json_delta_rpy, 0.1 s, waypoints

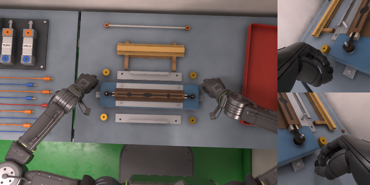R 450 -159 44, 0 0 -100, 86 50 0, 14, tips 13 24 104, 20 50 105, 5 52 105, -8 36 47, -18 35 43. L 450 305 45, -1 -1 -100, -87 50 0, 14, tips 13 -25 104, 20 -52 105, 5 -52 105, -8 -36 47, -18 -35 43. Base. Camera 300 108 1240, 11 1 -99, 3 -100 0

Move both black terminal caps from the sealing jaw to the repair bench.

{"right": {"position": {"x": 2.9, "y": -7.2, "z": -23.7}, "rotation": {"roll": -0.3, "pitch": -0.1, "yaw": -0.7}, "grip": 0.00, "thumb": {"thumb_x": 0.1, "thumb_y": 11.2, "thumb_z": -3.5}, "index": {"index_x": -0.8, "index_y": -4.4, "index_z": -1.3}, "middle": {"middle_x": 0.0, "middle_y": -6.7, "middle_z": -2.7}, "ring": {"ring_x": -0.2, "ring_y": -1.0, "ring_z": 0.9}, "little": {"little_x": 0.5, "little_y": -0.4, "little_z": 0.4}}, "left": {"position": {"x": 3.2, "y": 7.4, "z": -24.0}, "rotation": {"roll": 0.4, "pitch": -0.2, "yaw": 0.3}, "grip": 0.00, "thumb": {"thumb_x": 1.0, "thumb_y": -12.2, "thumb_z": -3.7}, "index": {"index_x": -1.2, "index_y": 5.5, "index_z": -2.1}, "middle": {"middle_x": 0.4, "middle_y": 5.2, "middle_z": -2.0}, "ring": {"ring_x": -0.2, "ring_y": 0.5, "ring_z": -0.5}, "little": {"little_x": 0.4, "little_y": 0.4, "little_z": -0.1}}, "base": {"forward": 0.1, "left": -0.1, "turn_left": 0.0}}
